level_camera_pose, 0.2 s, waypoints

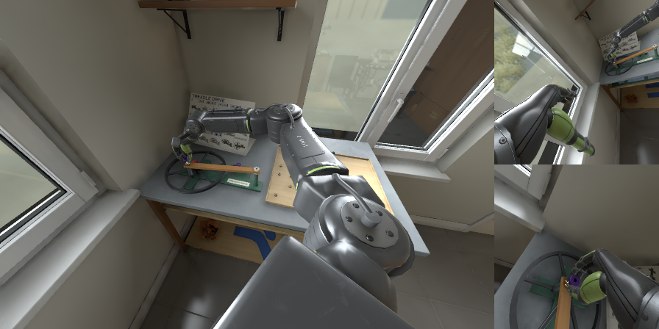R -268 464 555, -1 100 3, -90 -2 43, 18, tips 15 30 124, 23 63 125, 6 64 126, -10 43 56, -22 42 51. L -319 117 -160, -10 97 24, 35 26 -90, 96, tips 15 12 123, 21 -106 124, 4 -106 125, -13 -107 122, -28 -104 102. Base. Head -48 42. Camera 616, 0 67 74, 100 0 0
R433616389499600503410498543018t500500500i500500500m500500500r500500500l500500500 L420529210490597524535526410096t500500500i500500500m500500500r500500500l500500500 B500500500 E500500

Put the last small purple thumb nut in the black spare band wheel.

R433616389499600503410498543003t501513496i499494498m500492497
